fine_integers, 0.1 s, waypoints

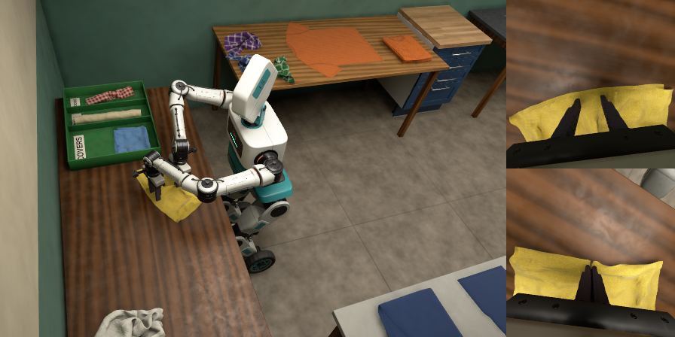R 423 -1 15, 10 3 -99, -31 95 0, 3. L 541 34 14, 1 0 -100, 31 -95 0, 48. Base. Camera 690 1252 1606, -32 -59 -74, -93 34 12
42318,-145,1454,-4777,30007,220,274,54089,3415,1383,30984,4985,77,4821,0,0,0

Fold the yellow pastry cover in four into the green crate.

42276,-196,1053,-4872,30032,237,412,54075,3448,1088,30964,5053,-4,5426,-2,-4,-4
